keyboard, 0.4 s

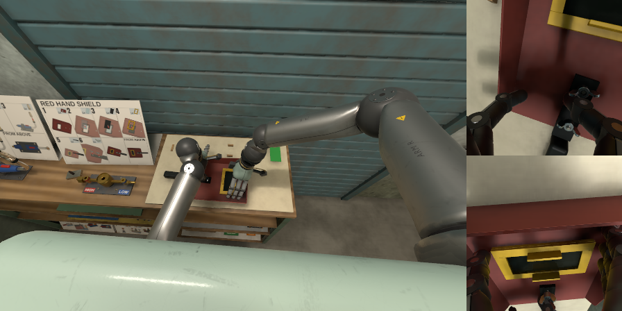R 7 736 341, -29 96 -3, -6 -4 -100, 126, tips 0 -76 145, 23 74 147, 0 74 147, -23 75 147. L -130 723 392, 8 97 22, 8 21 -97, 42, tips 0 32 145, 23 -102 129, 0 -28 146, -23 -99 133. Base. Head 4 57. Camera 770, 0 84 54, 100 0 0

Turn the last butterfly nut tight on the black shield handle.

R> index 0 -1 -1 L> d26 s14 x4 thumb 0 -1 0 ring 0 2 2
